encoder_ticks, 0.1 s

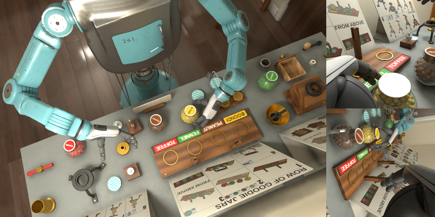R joints 40 55 -26 117 78 -62 -66, 505 -220 1041, 65 3 -76, -4 100 0, 96, tips 15 -12 123, 21 106 124, 4 106 125. L joints 28 38 -33 102 77 -58 10, 439 107 899, -32 -56 -77, -87 49 0, 94, tips 15 8 124, 21 -102 125, 4 -101 125. Torso joints 338. Base. Camera 714 -87 1853, -34 8 -94, 37 93 -6
2503,2672,1746,3383,2939,1346,1302,96,15,-12,123,21,106,124,4,106,125,2366,2478,1677,3205,2929,1387,2164,94,15,8,124,21,-102,125,4,-101,125,338,0,0,2048

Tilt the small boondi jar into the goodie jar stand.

2503,2672,1746,3382,2939,1346,1302,96,15,-12,123,21,106,124,4,106,125,2353,2465,1665,3203,2909,1404,2164,94,15,8,124,21,-102,125,4,-101,125,338,0,0,2048
